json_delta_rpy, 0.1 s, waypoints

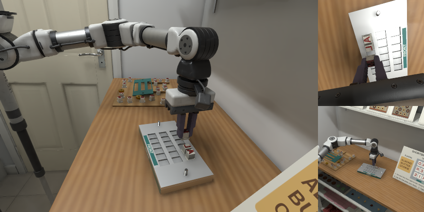R 747 -314 71, 1 0 -100, -100 -4 -1, 17. Base. Camera 571 -640 329, 26 85 -45, 96 -26 5

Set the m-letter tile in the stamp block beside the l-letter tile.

{"arm": {"position": {"x": -1.2, "y": -1.5, "z": -8.4}, "grip": 0.00}, "base": {"forward": -0.3, "left": 0.4, "turn_left": 0.0}}
